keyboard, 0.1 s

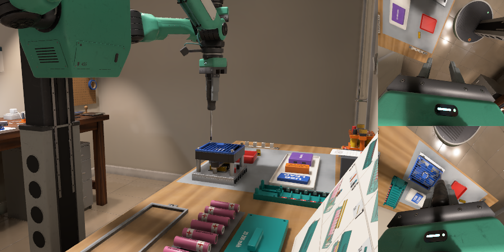R 74 65 1046, -1 100 1, -36 -1 93, 29. L 96 -132 1276, 0 100 -1, -98 0 17, 45. Base. Camera 309, 0 15 99, 100 1 0

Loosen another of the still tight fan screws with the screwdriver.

R> w1 q13 x29
